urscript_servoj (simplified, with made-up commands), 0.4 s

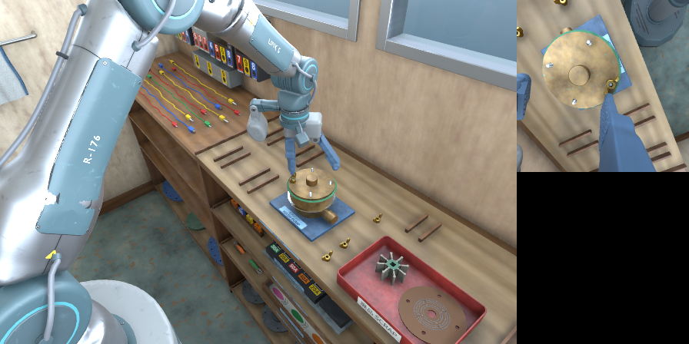R joints -16 40 94 0 47 -29, 599 163 125, -1 0 -100, -70 71 1, 90. Torso joints 234. Base. Camera 162 -356 676, 41 65 -64, 80 -59 -8
servoj([-0.2752, 0.6976, 1.6327, 0.0082, 0.8173, -0.5070])
rq_move(0)
set_torso([0.234])
set_base([0.000, 0.000, 0.0000])

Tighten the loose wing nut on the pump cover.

servoj([-0.2384, 0.6865, 1.6543, 0.0085, 0.8024, -0.5446])
set_base([0.000, 0.000, -0.0004])
